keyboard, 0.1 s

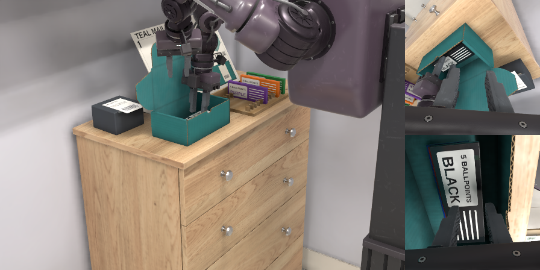R -25 625 1644, -10 99 -6, 80 4 -60, 32. L -72 447 1460, -6 91 42, -99 0 -14, 32. Base. Camera 1647, -1 40 92, 100 2 0

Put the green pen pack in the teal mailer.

R> d3 r18 w4 e1
